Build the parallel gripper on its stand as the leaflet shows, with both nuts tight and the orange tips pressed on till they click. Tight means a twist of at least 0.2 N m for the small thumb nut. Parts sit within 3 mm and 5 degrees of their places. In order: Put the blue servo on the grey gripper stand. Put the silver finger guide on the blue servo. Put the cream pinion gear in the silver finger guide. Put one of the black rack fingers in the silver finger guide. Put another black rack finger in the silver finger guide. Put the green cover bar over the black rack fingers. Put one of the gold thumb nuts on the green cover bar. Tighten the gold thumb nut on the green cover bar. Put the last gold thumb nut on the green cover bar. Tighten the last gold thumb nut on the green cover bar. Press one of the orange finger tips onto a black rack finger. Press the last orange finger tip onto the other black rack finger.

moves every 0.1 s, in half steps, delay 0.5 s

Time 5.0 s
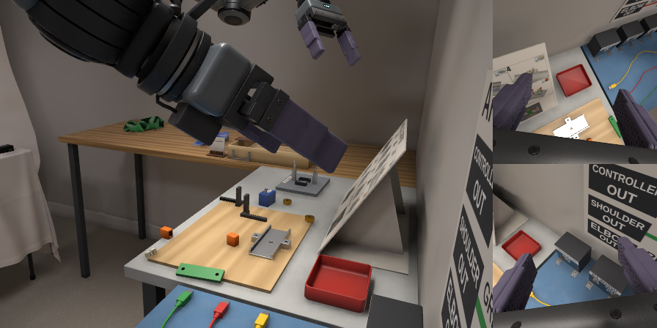C516 R509522335580555523533491406094e434412305 L548502447524574438413488452094e501467551

B500499491
hold
hold
hold
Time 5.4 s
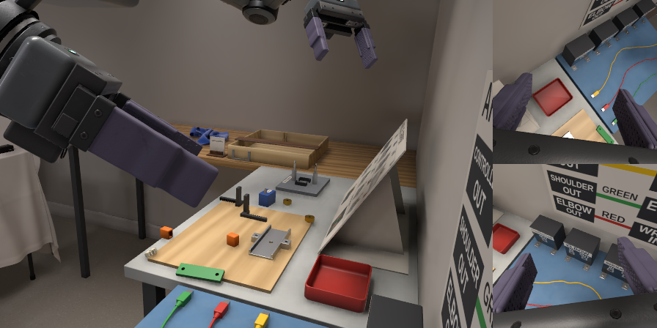C516 R488522319583555510517491402094e411412302 L545502423513574435406488467094e515467535

hold
hold
hold
L501504503501498503500
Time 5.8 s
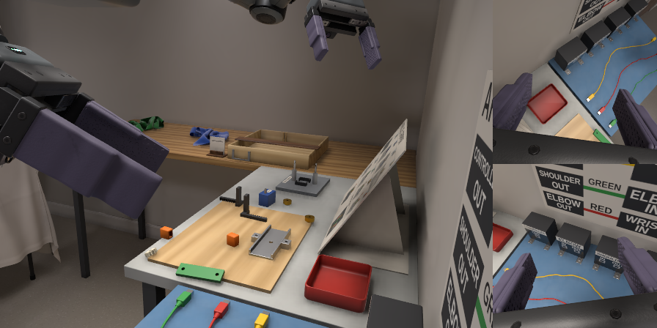C516 R485522317583555508515491401094e409412302 L544502419512574434405488470094e516467533

L501508507501492507500
L502512510500488509500
L504518515500482513500
L506524520501478518500e494498513
L505530527501474521500e493494519
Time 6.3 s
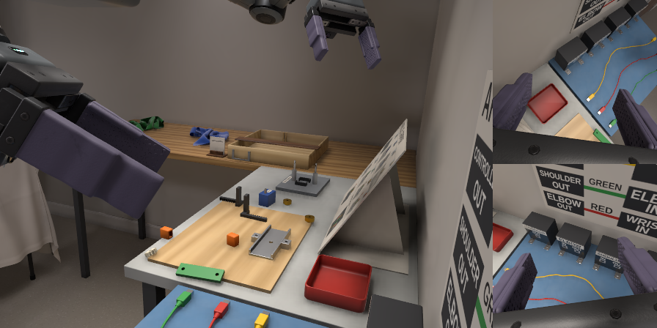C516 R485522317583555508515491401094e409412302 L544502419511575434406487469094e516467533

L505534531502468523500e492500518
L505540536503462528500e490504517
L506542540504458530500e489504519
L506546545503454532500e488502521
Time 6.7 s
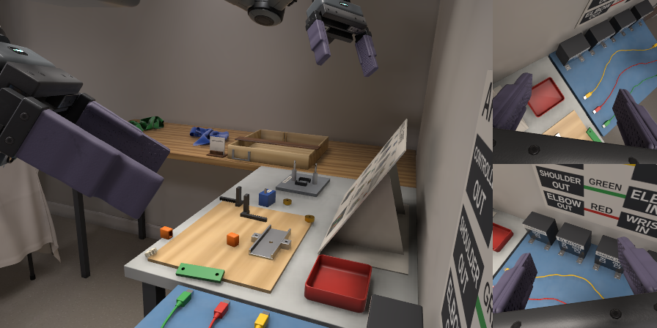C516 R485522317583555507515491401094e409412302 L545507423512576437414476455094e515468535

L504550548504448535500e486502525
L503552554504444535500e484502526
L499556559503442537500e481504526
L497558563505438537500e482500529
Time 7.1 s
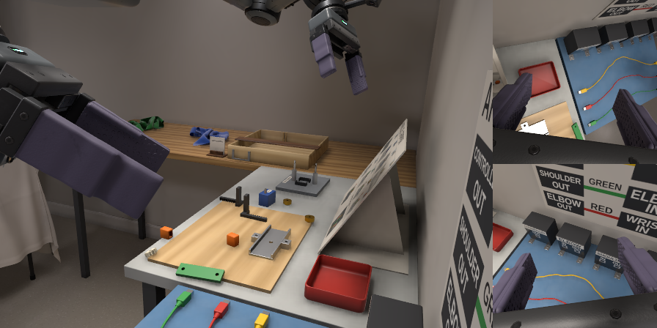C516 R485522317583555507515491401094e409412302 L546514430513580442434463435094e513469539

L496558566505434537500e482498529
L494556570505430536500e479498530
L490558575505428536500e478498529
L489558576504428535500e477496531
